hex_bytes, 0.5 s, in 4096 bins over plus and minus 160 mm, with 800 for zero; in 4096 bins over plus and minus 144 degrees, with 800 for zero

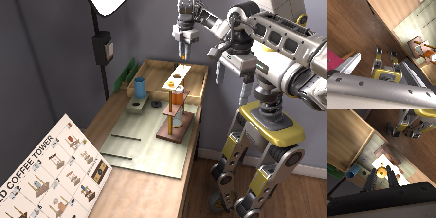R 87 510 1066, 0 100 0, 62 0 -78, 27. L 190 417 645, 0 100 0, -37 0 93, 110. Base. Camera 1664, 0 60 80, 100 1 0

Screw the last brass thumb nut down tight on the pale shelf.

801806870800800800FFB800800800800800800000800800800
